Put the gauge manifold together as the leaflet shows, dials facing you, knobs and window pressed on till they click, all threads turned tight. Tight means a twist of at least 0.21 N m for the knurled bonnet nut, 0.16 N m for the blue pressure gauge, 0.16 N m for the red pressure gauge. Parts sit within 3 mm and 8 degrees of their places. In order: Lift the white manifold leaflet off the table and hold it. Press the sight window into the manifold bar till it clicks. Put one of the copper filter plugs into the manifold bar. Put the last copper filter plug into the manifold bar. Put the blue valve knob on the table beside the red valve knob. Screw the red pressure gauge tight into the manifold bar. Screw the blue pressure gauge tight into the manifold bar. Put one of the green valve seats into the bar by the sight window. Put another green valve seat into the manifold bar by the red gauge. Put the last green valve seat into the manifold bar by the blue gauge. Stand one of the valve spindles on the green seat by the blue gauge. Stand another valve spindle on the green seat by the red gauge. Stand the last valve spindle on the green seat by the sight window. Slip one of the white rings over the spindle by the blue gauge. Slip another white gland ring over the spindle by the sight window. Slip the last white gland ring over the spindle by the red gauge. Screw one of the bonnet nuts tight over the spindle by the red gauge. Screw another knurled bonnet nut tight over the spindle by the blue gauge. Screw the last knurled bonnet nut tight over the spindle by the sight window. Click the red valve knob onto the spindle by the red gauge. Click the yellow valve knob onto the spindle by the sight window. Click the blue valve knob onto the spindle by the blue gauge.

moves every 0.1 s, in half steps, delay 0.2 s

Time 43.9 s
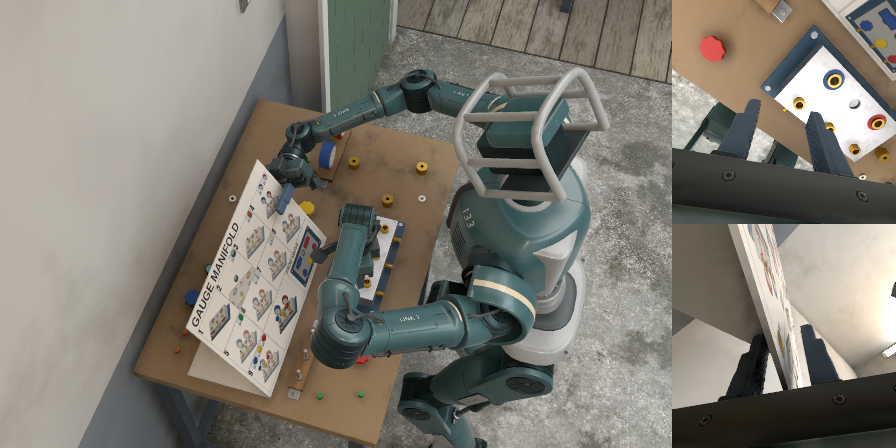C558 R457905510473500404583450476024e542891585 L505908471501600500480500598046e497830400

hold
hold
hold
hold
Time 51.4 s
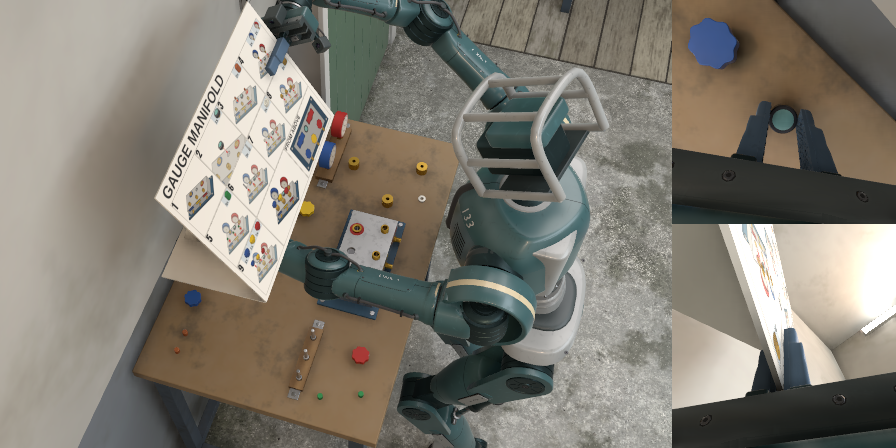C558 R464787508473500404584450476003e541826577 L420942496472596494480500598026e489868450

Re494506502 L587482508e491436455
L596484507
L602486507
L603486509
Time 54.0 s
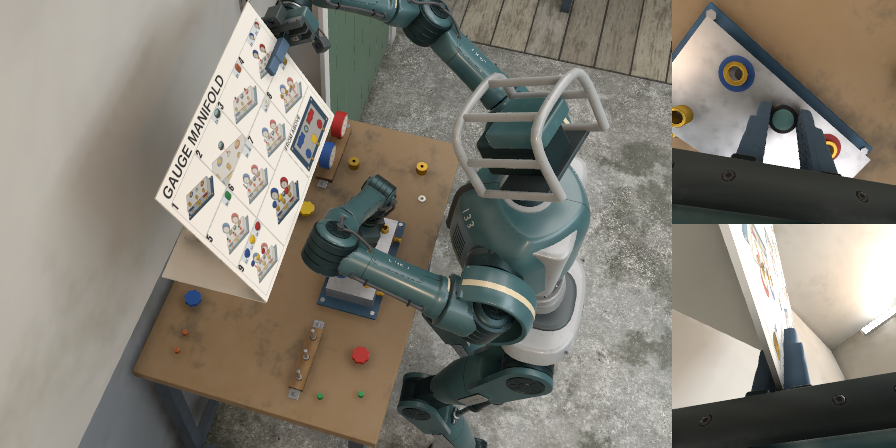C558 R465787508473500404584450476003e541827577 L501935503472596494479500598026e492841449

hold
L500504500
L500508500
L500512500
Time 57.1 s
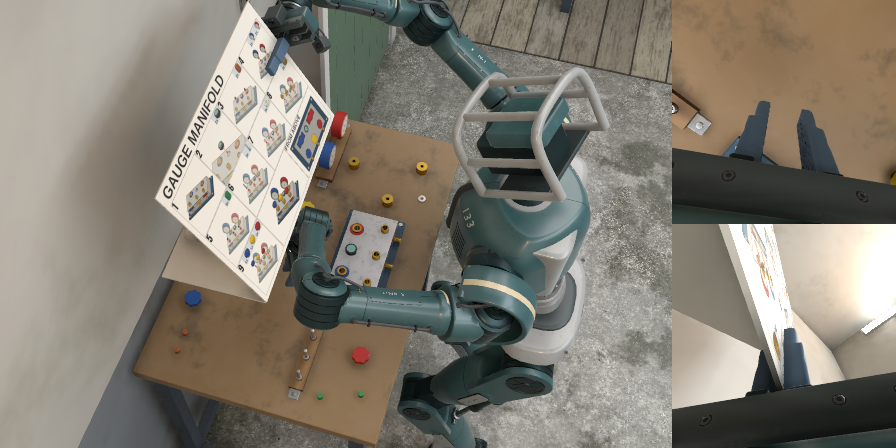C558 R464787508473500404584450476003e541827578 L459933478472596494479500598028e488842419

L404508444
L406508444
L406506444
L407506446
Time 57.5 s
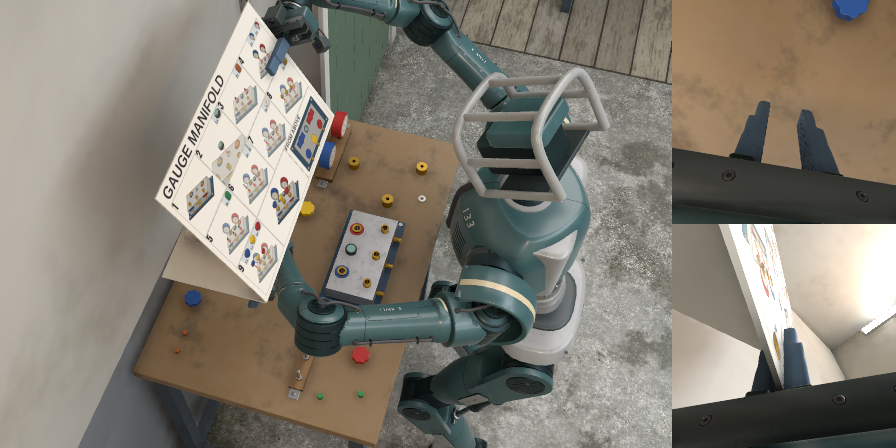C558 R464787508473500404584450476003e541826578 L442935467472596494479500598028e488848411

L407508446
L409508445
L406510444
L407512446
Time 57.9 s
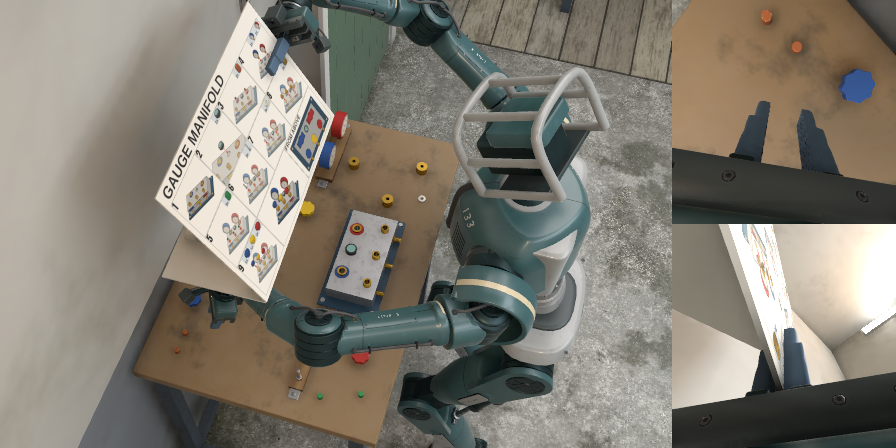C558 R464787508473500404583450476003e541826578 L422936455472596494479500598028e487855411

L420518454
L445524468
L469520485
L488510496
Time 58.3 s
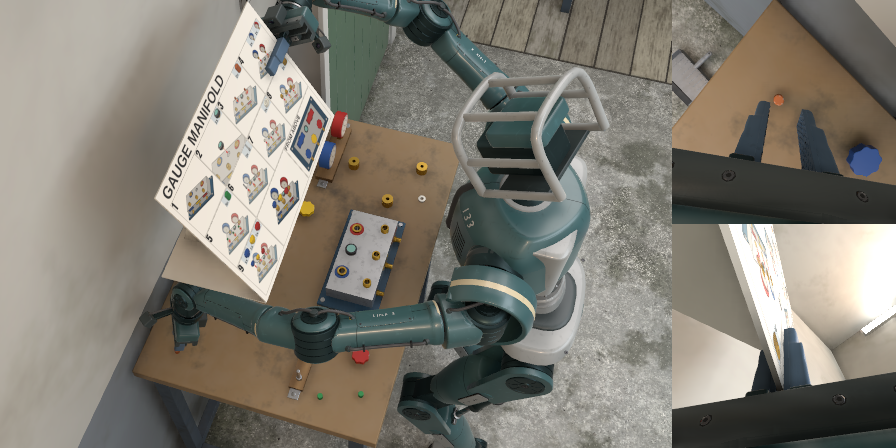C558 R464787508473500404583450476003e541826578 L405940445472596495479500598028e485865418

hold
hold
hold
L505522502
L510540503
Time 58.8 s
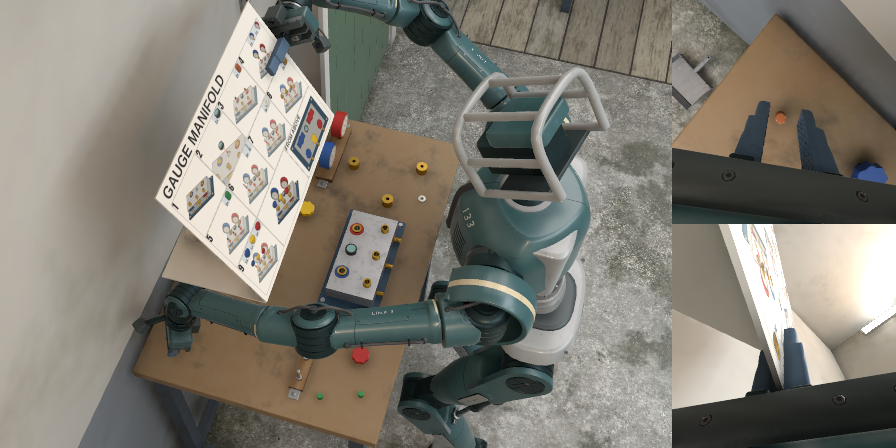C558 R464787508473500404584450476003e541826578 L403941444472596495480500598028e485867420

L507538502
L502520499
hold
L501502502
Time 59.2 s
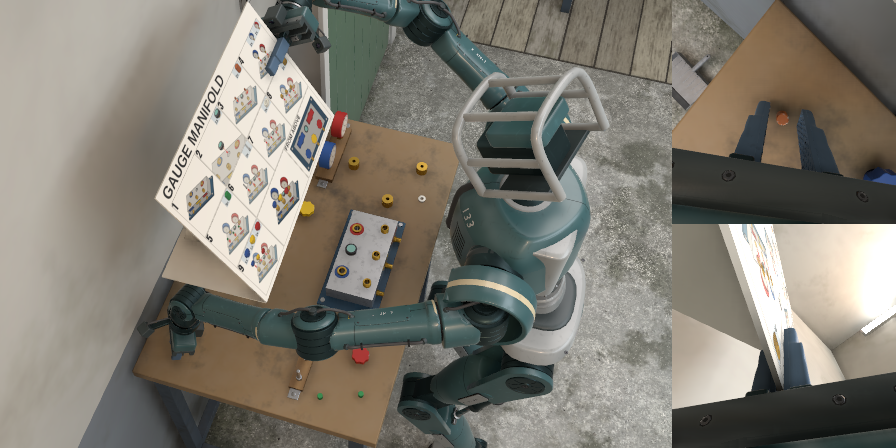C558 R464787508473500404583450476003e541826578 L405948445472596494479500598028e486870421

hold
hold
L500494500
L498488501500500500472
L497488499
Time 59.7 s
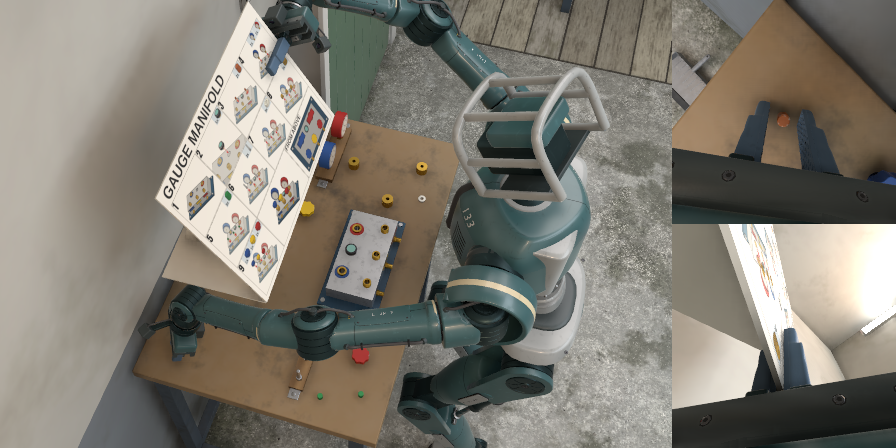C558 R464787508473500404584450476003e541826578 L405948445472596494480500598028e486870421

hold
hold
hold
hold
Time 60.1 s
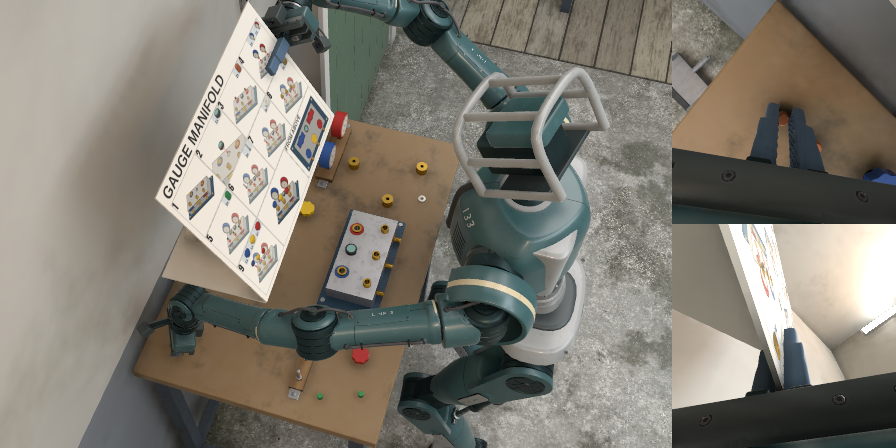C558 R464787508473500404584450476003e541826578 L404947445472596494479500598011e485869420

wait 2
L513484506
L531472515
L561470530
L586478540e508436457
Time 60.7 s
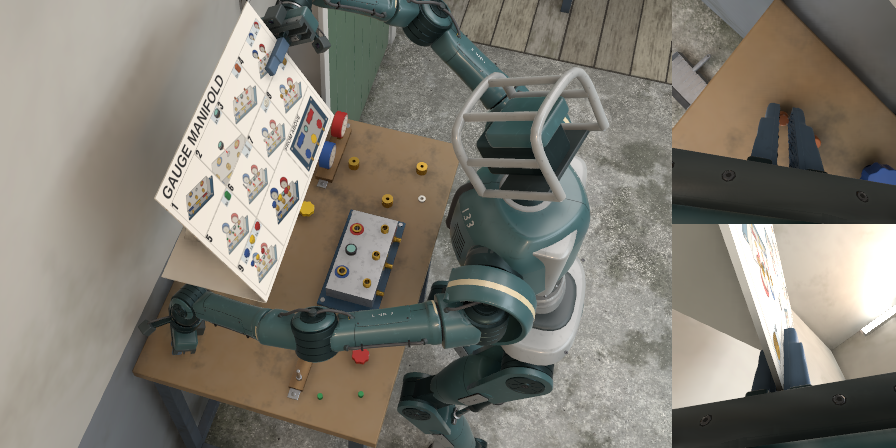C558 R464787508473500404584450476003e541826578 L407944446471596494479500598011e486865417

L597480547e509444465
L599484546e510470467
L599484546499498498500e509478476
L597484547
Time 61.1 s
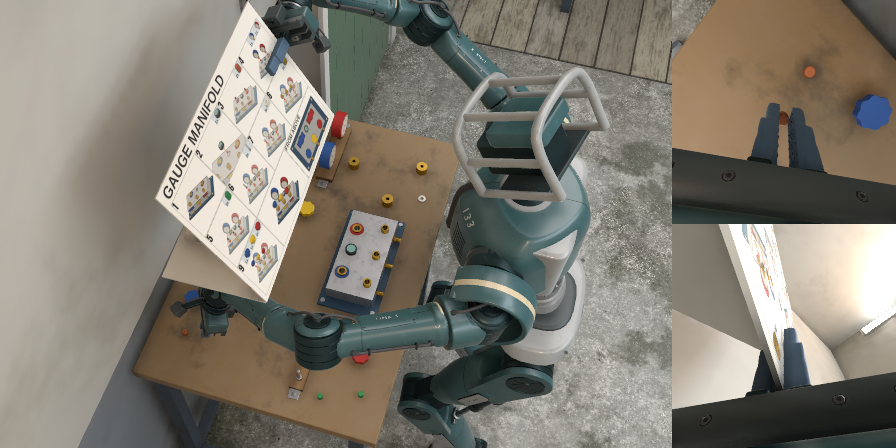C558 R465787508473500404584451476003e541827577 L427939455471596494479500598011e488855408

L597484549
L599486548
L599486548
L597486549
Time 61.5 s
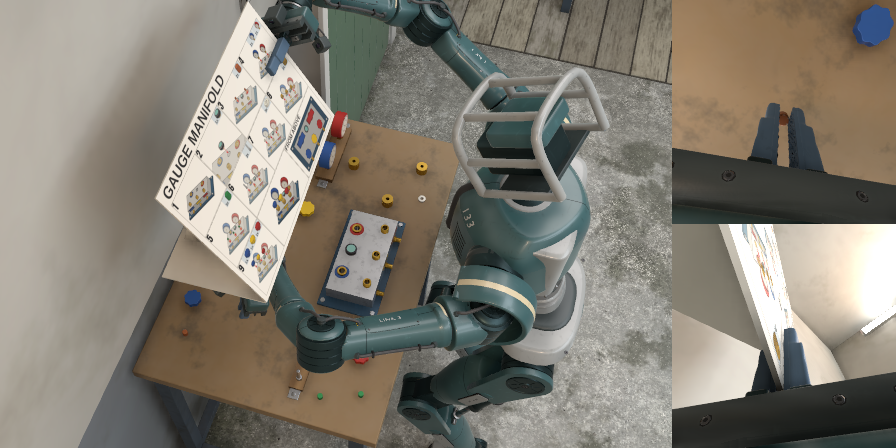C558 R464787508473500404584451476003e541827577 L448936466471596494479500598011e489850407

L597484549
L597484549500498500500
L597484547
L599486546e497482552
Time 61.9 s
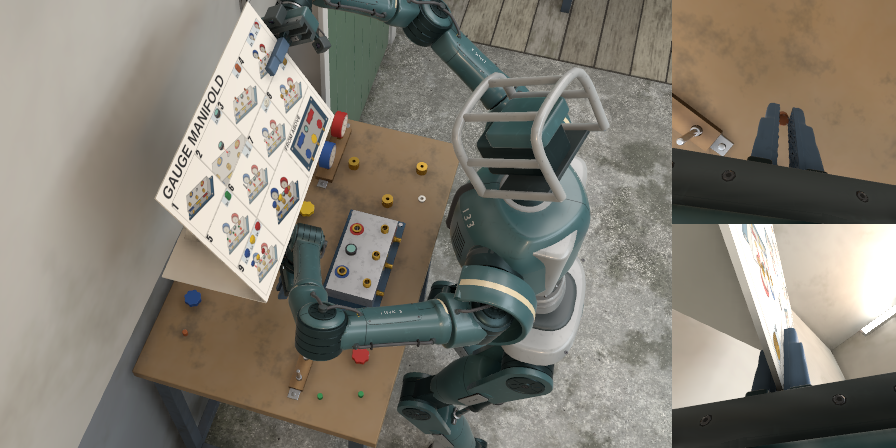C558 R464787508473500404584450476003e541827577 L469932476471596494478500598011e488846413

L599490548e498484560
L594494546e499492564
L574504536e498504556
L548512523e499506539
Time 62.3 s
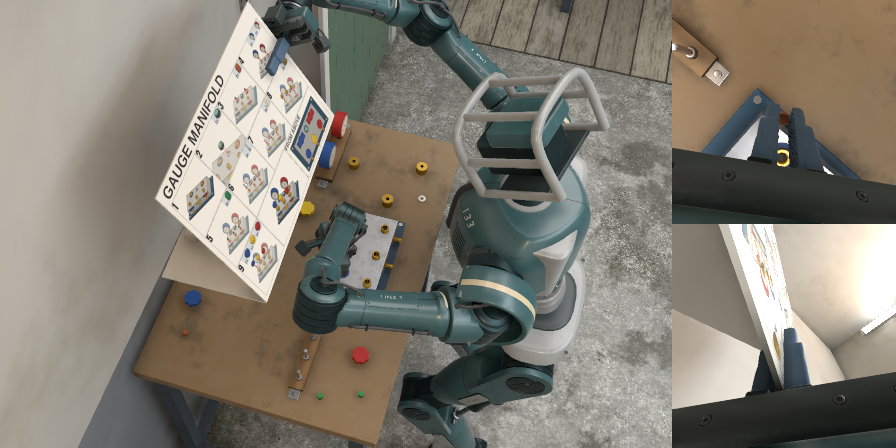C558 R464787508473500404584450476003e541827577 L489930486471596493478500597011e488843425

L523510511
hold
hold
L500500500
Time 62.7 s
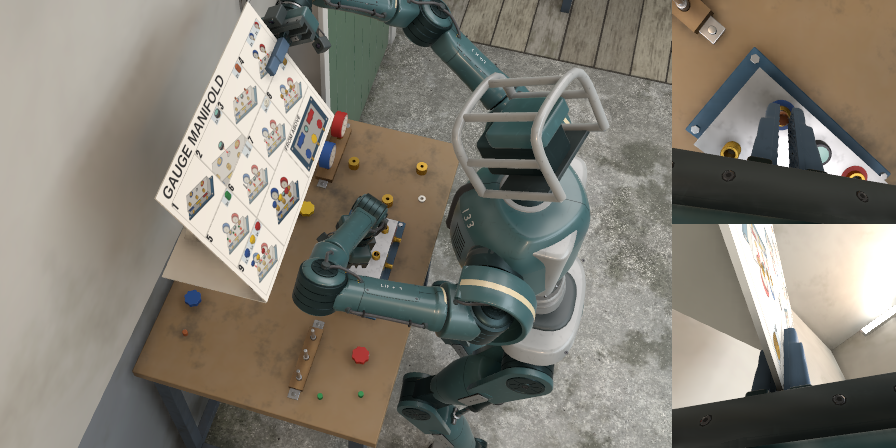C558 R464787508473500404584450476003e541827577 L496932489471596493478500597011e487844431

L500502500
L500506500
L502508499
L502510499
L500512500
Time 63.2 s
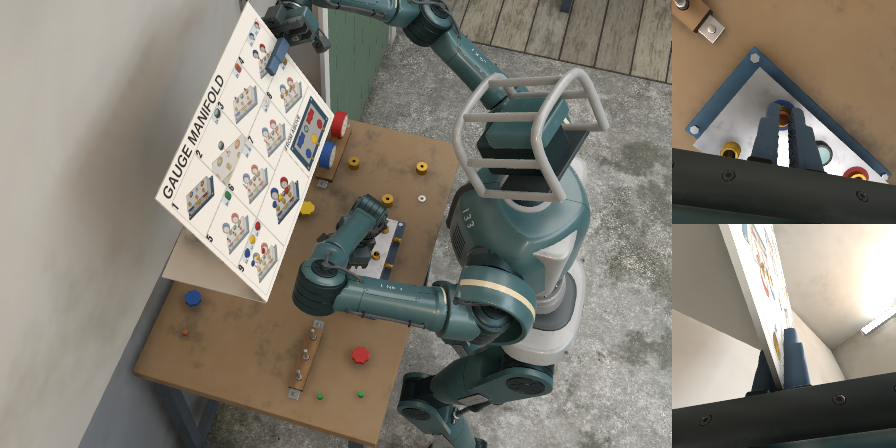C558 R464787508473500404584450476003e541827577 L496933489472596493478500597011e487845431

L500510500
L500508500
hold
hold
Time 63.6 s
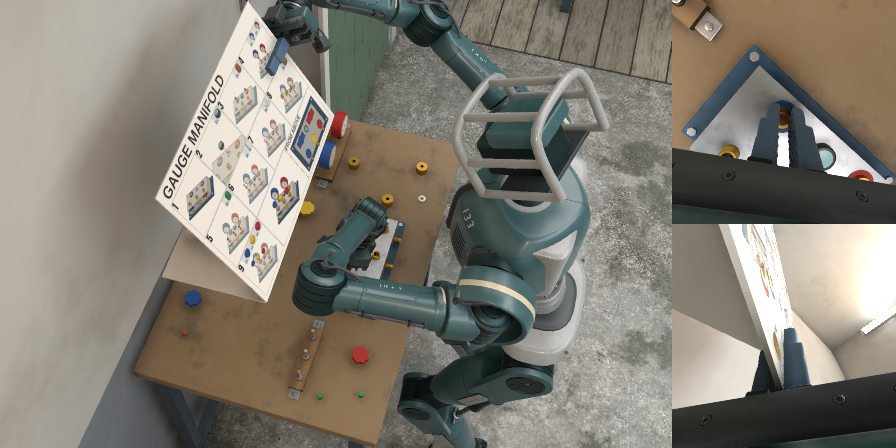C558 R464787508473500404584450476003e541827577 L496935489472596493478500598011e487846432

hold
L500500500500498500510
hold
hold
hold
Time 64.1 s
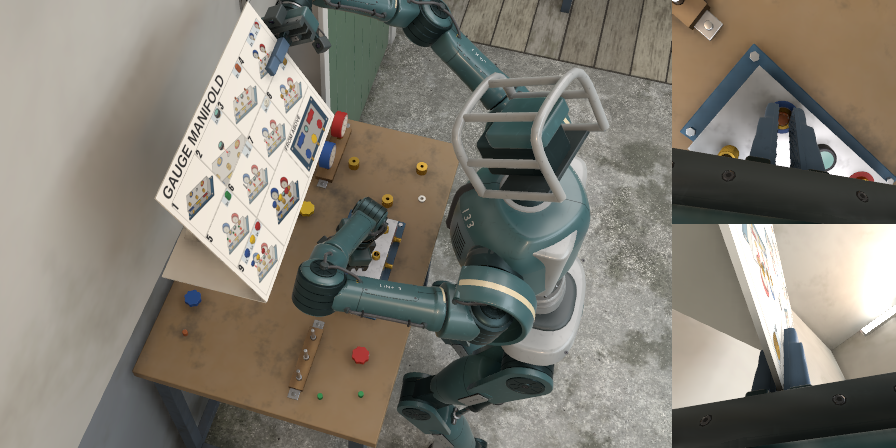C558 R464787508473500404584450476003e541827577 L496935489472596493477500597020e487846432

L493494498
L480484492
L456482484501500497500
L427492473
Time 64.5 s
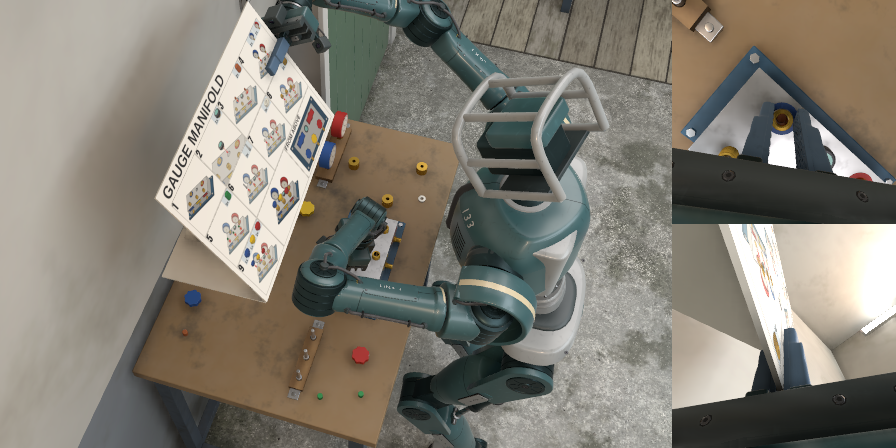C558 R464787508473500404584450476003e541827577 L494933488472596493477500597021e487845430

L408502466501500497507
L403506464
L405506463499500498500
L407506463499502498500
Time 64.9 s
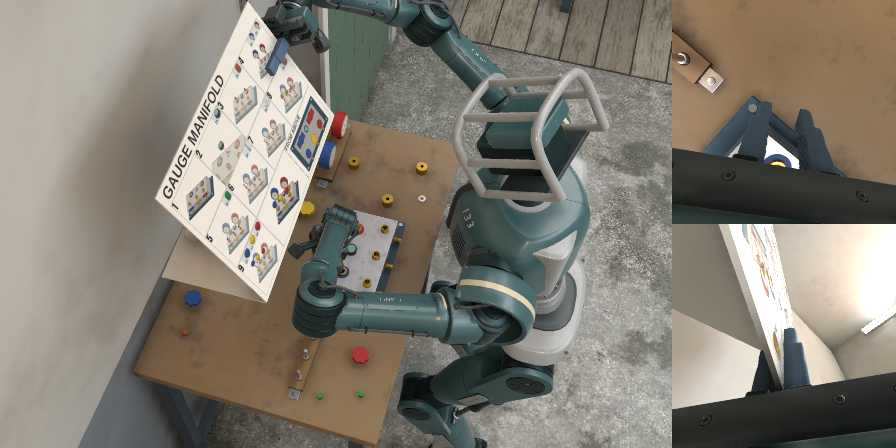C558 R464787508473500404583450476003e541827577 L476933482474596494477500597028e487846418

L407506463501500497500e503508472
L405506463501500497500
L403506466501500497500
L405506465
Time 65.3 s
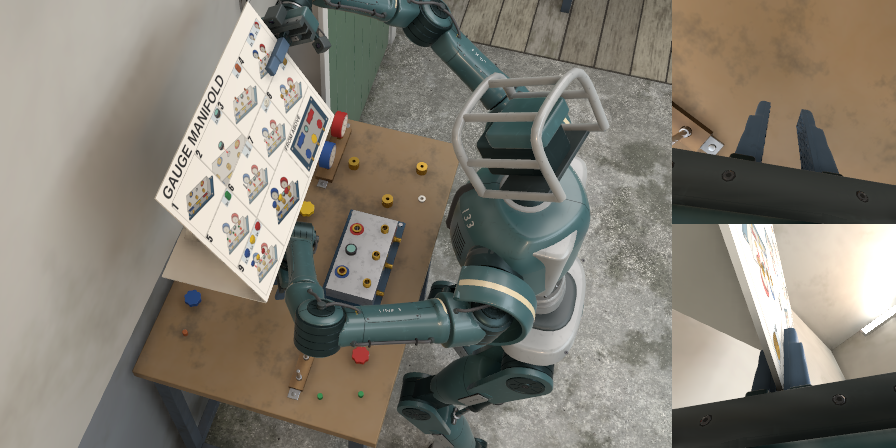C558 R464787508473500404584450476003e541827577 L456935474476597494477500597028e488849412

L407506465499500498500
L405506465
L405508465501500497500
L407506465
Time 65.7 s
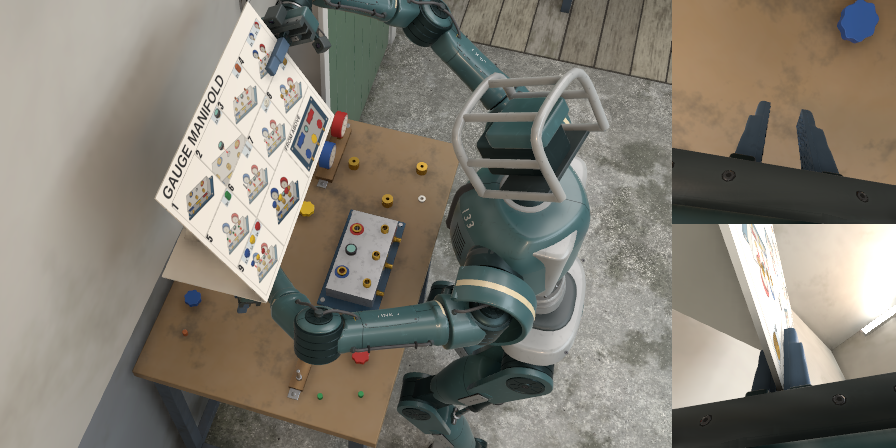C558 R465787508473500404584450476003e541827577 L435936466478597494477501597028e487854412

L409508464502500499500
L413510469
L422514472499500498500
L443520482
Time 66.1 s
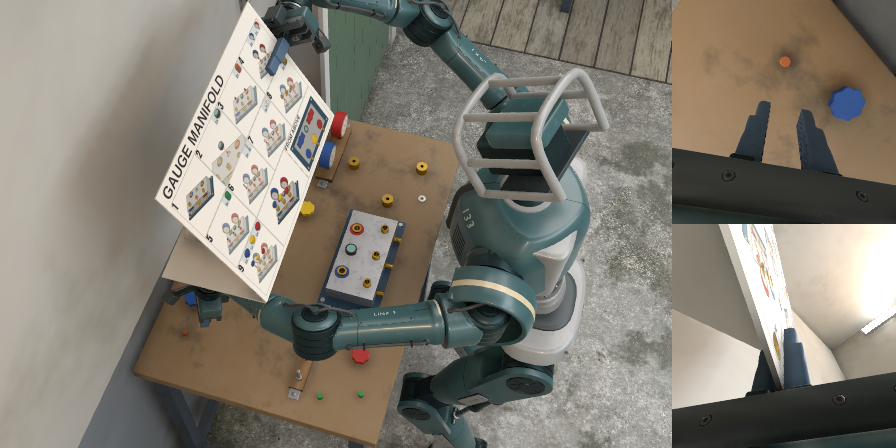C558 R464787508473500404584450476003e541827577 L416938458480598496477500597028e485862419

L464522489
L483514495
L496504499
hold
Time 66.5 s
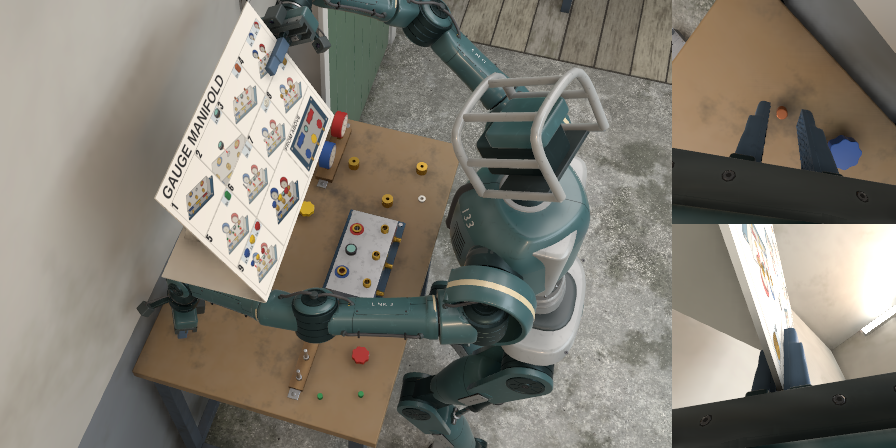C558 R464787508473500404584450476003e541827577 L407942455481598495477500597028e485870431

hold
L503520501
L504540501
L504538501
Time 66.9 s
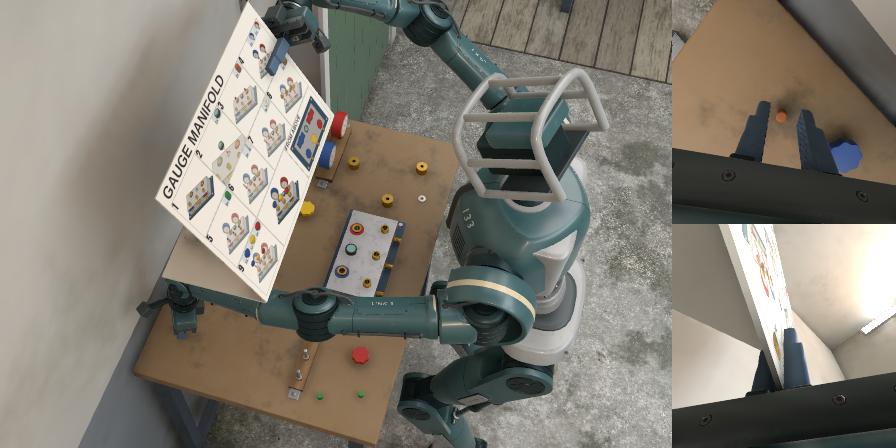C558 R465787508473500404584451476003e541827577 L407943455480598495477500597028e486871431

L501520502
L501508502
hold
hold
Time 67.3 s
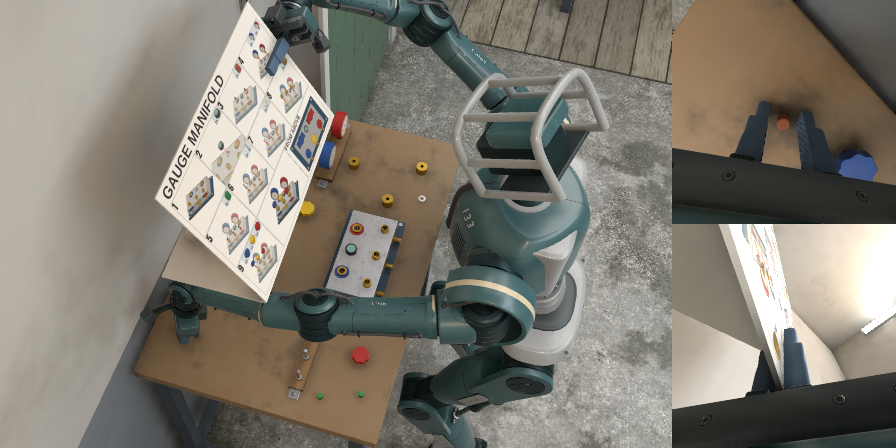C558 R465787508473500404584451476003e541827577 L408948455480598495477500597028e486874432

L501494502
L501486502502500499472
L500486500
hold
hold
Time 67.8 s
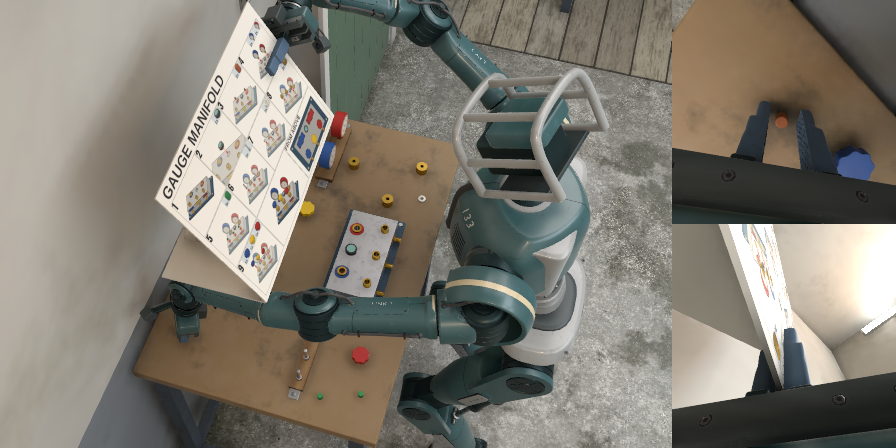C558 R464787508473500404583450476003e541827577 L408947455480598496477500597018e486873431

hold
hold
L516486509
L533474522
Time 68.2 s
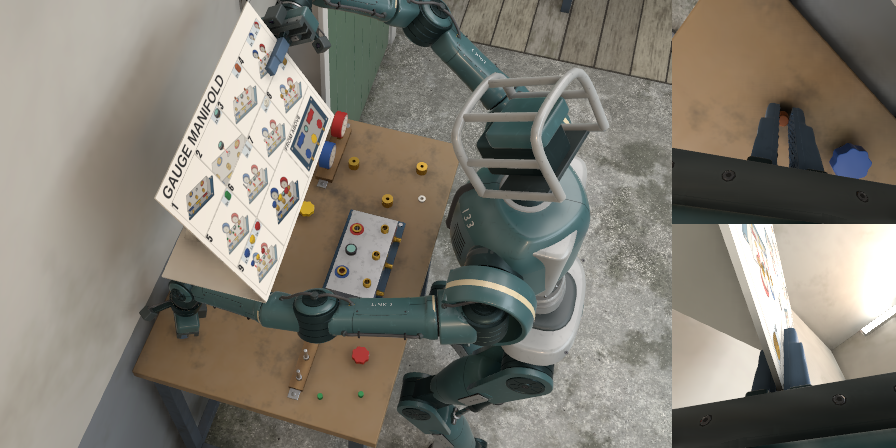C558 R464787508473500404584450476003e541827577 L408947455480598496477500597011e486873431

L559470537
Re499502503 L582476552e500444458
L592482559
L592486559
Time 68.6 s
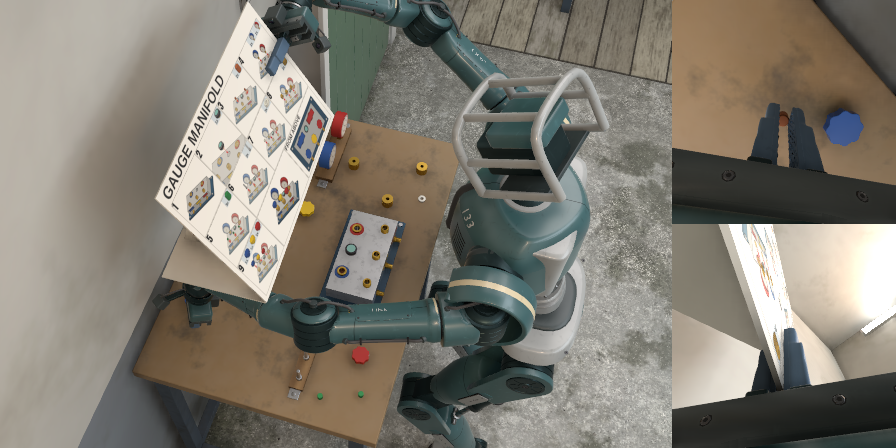C558 R464787508473500404584451476003e541827577 L422941465480598496477500597011e485863421

L592486559499500498500
L592486559
L593486561
L593488561
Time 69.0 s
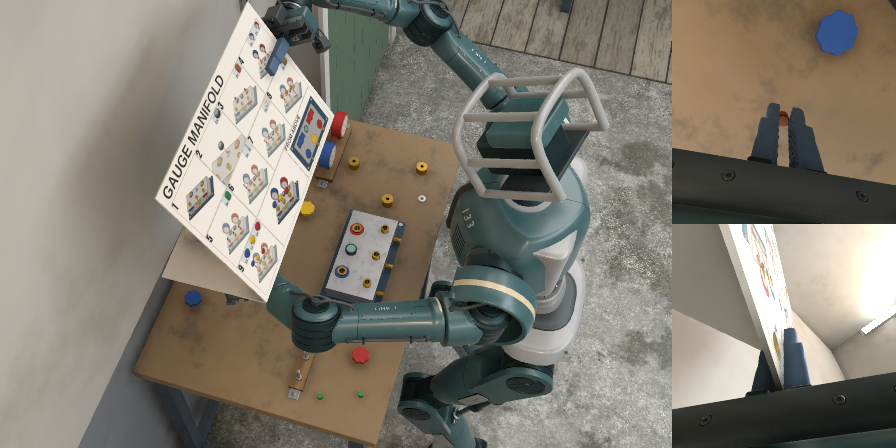C558 R464787508473500404584450476003e541827577 L439938476480598495477500597011e486855419

L593486561
L592486559e502476537
L592486559
L594488558
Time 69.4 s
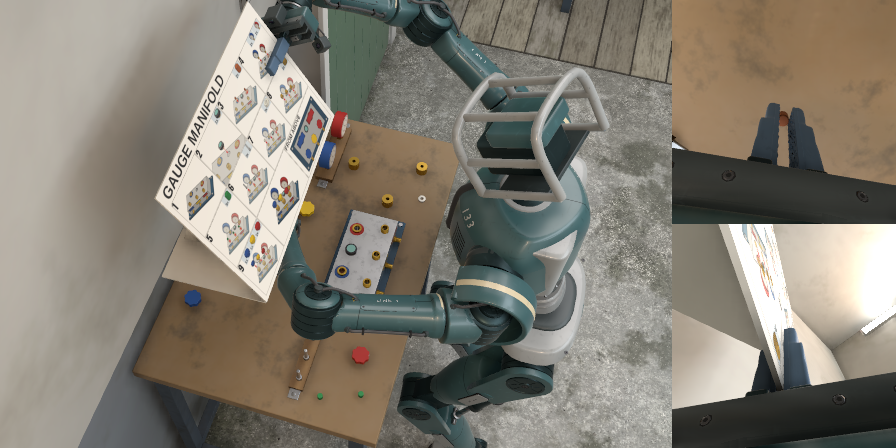C558 R464787508473500404584450476003e541827577 L459935489480598495477500597011e486850425

L592486559
L592486559
L592486559
L593488561
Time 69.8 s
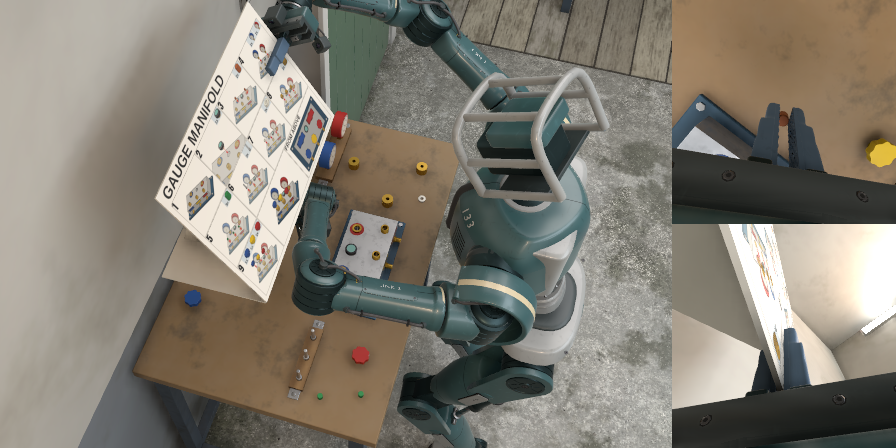C558 R464787508473500404584450476003e541827577 L479932501480598495477500597011e487847436

L593490561
L589494556e522492571
L570504543
L546514528
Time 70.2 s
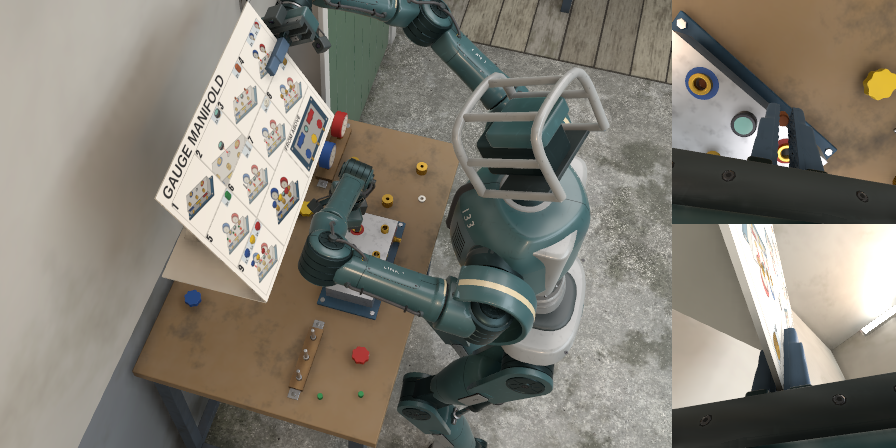C558 R464787508473500404584450476003e541826577 L498930514480598495477500597011e491845451

L522512514
L506504504
hold
hold
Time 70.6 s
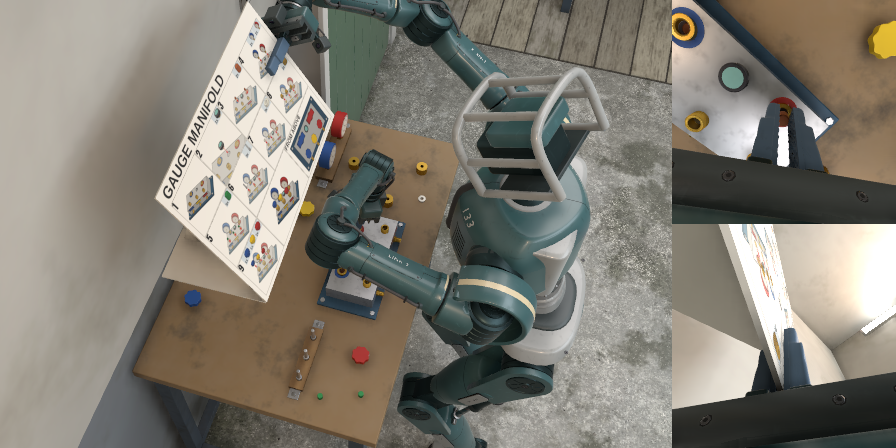C558 R464787508473500404584450476003e541826577 L504932518480598495477500597011e493846456

L500504500
L497508499
L497510499
L500510500
L502510499
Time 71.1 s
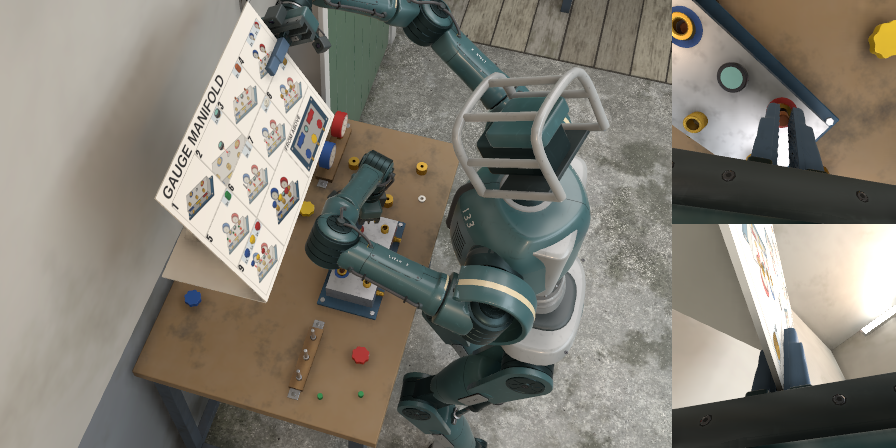C558 R464787508473500404584450476003e541826577 L504933518480598495477500597011e493847456

L500508500
L500506500
hold
hold
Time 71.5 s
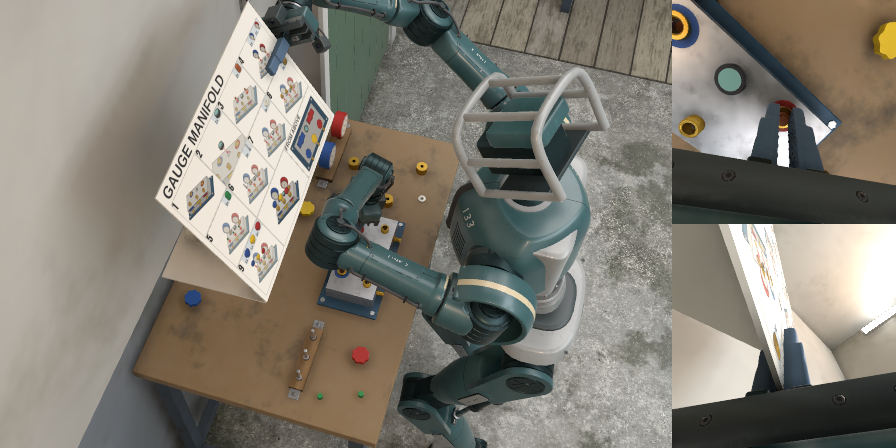C558 R464787508473500404584450476003e541826577 L504935518481598495477500597011e493848457

hold
L500498500500500500510
hold
hold
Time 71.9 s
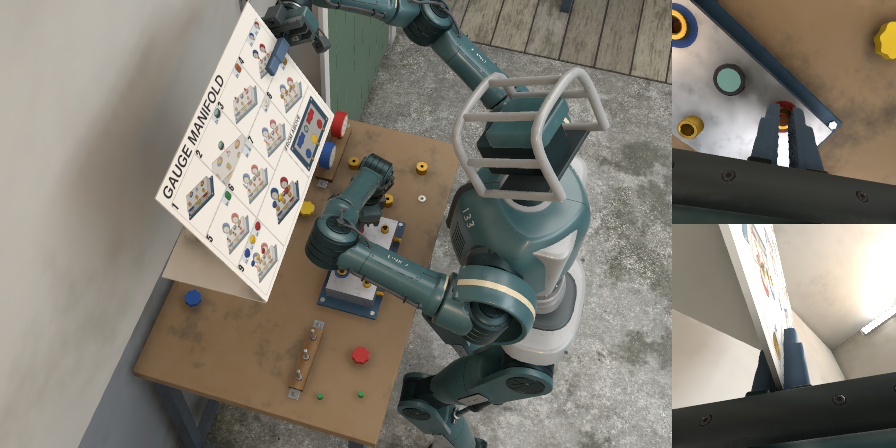C558 R464787508473500404584450476003e541826577 L504935518481598495477500597020e493848457

hold
L492494496
L478484491
L453482480501500502500
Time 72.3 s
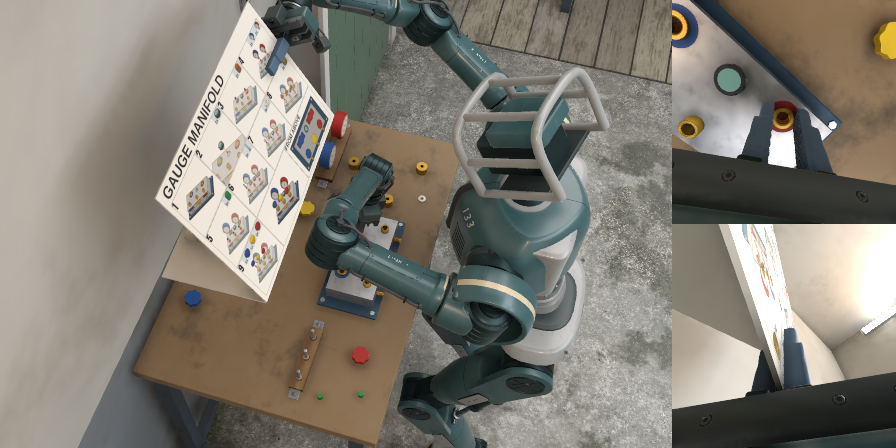C558 R464787508473500404584450476003e541826577 L504934517480598495477500597021e492848456

L425490467
L405500457499500503535
L399504455
L400506456499500503500
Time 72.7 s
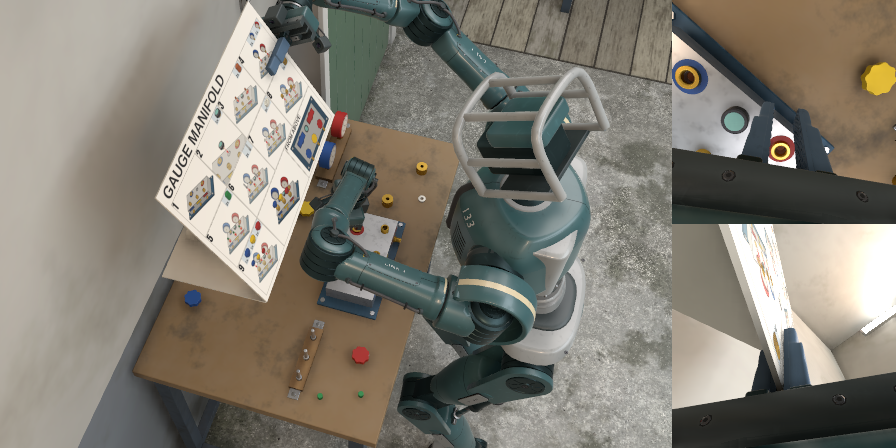C558 R464787508473500404584450476003e541826578 L489932511479598495477500597025e489847447

L402504456499500504500
L400504456499500504500
L400504456499500504500
L399504455
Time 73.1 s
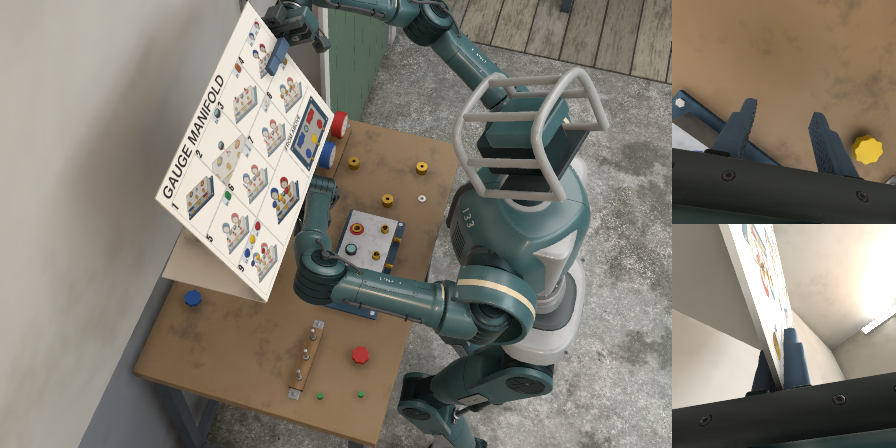C558 R464787508473500404584450476003e541826577 L468933501477597495477500597056e487849436

L402504456499500503500
L402506456499500503500e497512486
L400504456499500504500
L402504456499500504500
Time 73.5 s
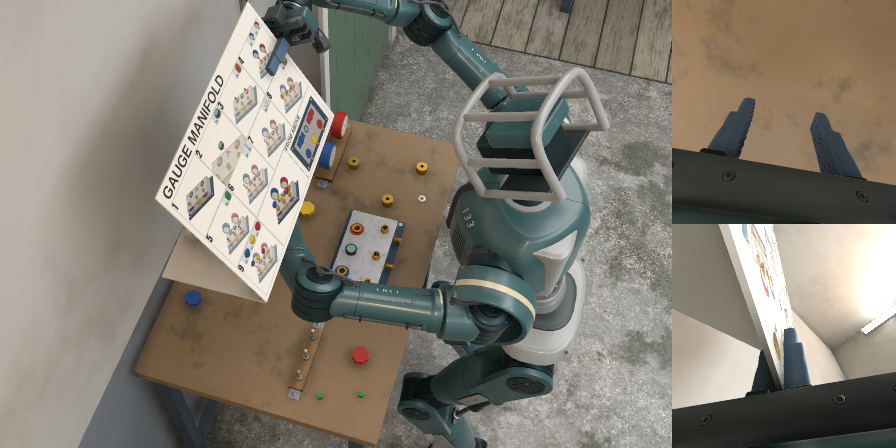C558 R464787508473500404584450476003e541826577 L446935492476597494477500597056e486852431

L403504458499500504500
L400506456
L400510456499500503500
L415516464499500504500
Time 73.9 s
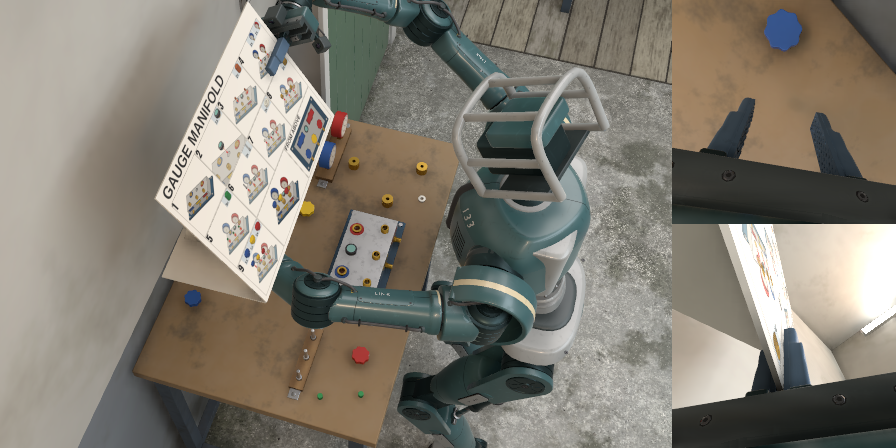C558 R464787508473500404584450476003e541826577 L422936481474596494477500597056e485858432

L443520475
L468518488
L489510498
hold
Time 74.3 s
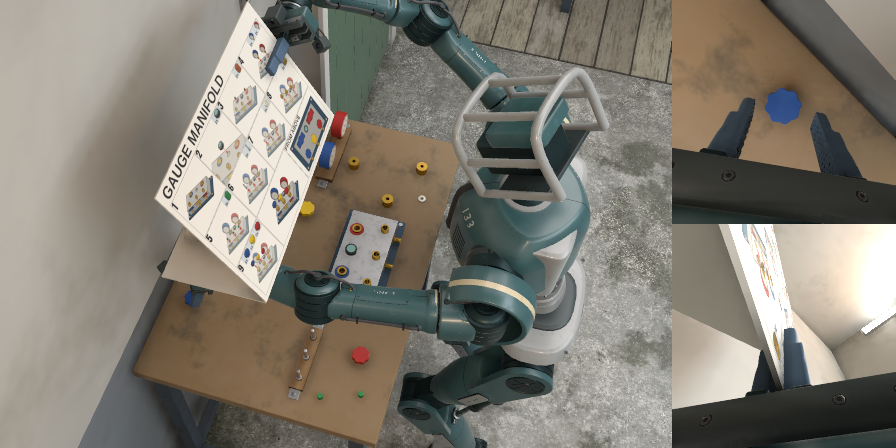C558 R464787508473500404583450476003e541826577 L411940476472596494477500597056e486867438

hold
hold
L503518501
L505534502
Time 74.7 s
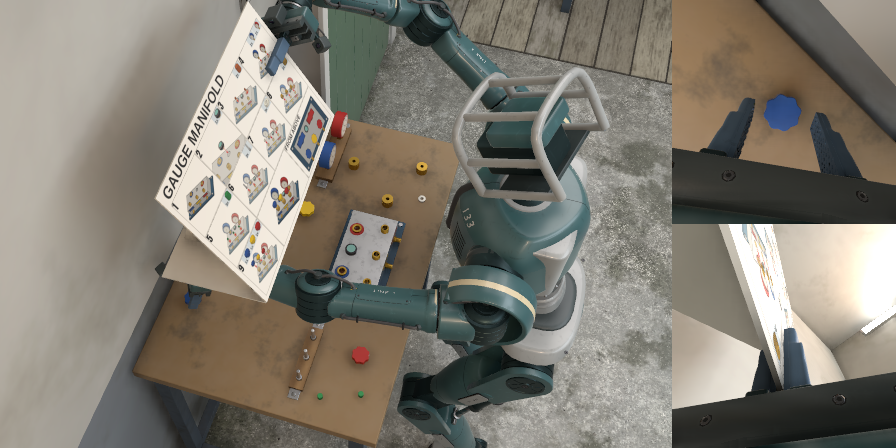C558 R464787508473500404584450476003e541826577 L411940476472596494477500597056e486867438

L505532502
L503516501
hold
L500500500
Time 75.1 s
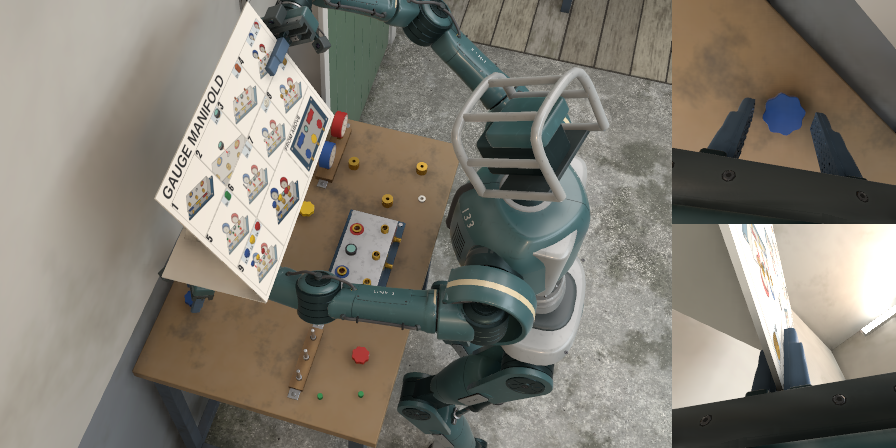C558 R464787508473500404584450476003e541826577 L412946476472596493477500597056e486870439

L500500500500500500460
L500500500500500500460
L500500500500500500460
L500500500500500500460
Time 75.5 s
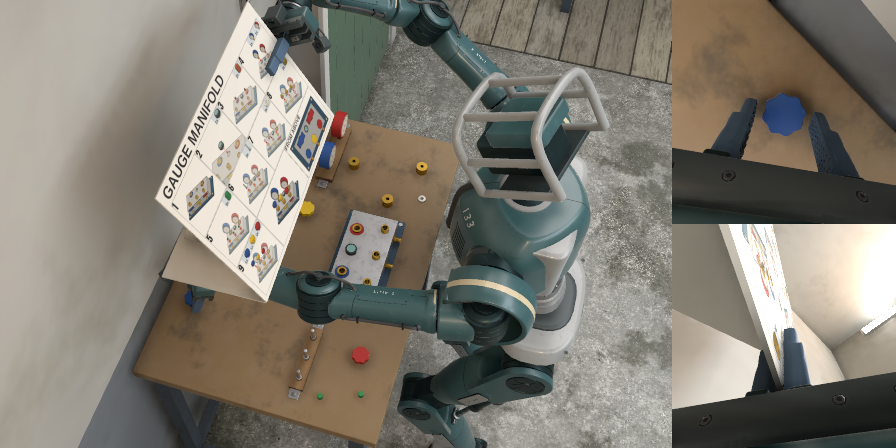C558 R464787508473500404584450476003e541826577 L412946476472596493477500597043e486871439

L500500500500500500490
L500500500500500500490
L500500500500500500490
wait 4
L504476499
L512454498
